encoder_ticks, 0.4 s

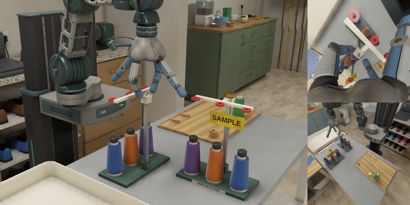R joints 60 -52 13 82 -3 85 -94, 521 -192 1081, 0 0 -100, 2 100 0, 42, tips 0 -31 157, 124 0 138, 0 30 157, -124 0 138. Torso joints 571. Base. Camera 1130 -1015 1398, -55 77 -33, 81 58 1
2732,1454,2191,2984,2017,3015,977,42,0,-31,157,124,0,138,0,30,157,-124,0,138,571,0,0,2048

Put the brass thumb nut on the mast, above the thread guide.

2722,1433,2126,2995,2011,3014,987,42,0,-31,157,124,0,138,0,31,157,-123,0,139,571,0,0,2048
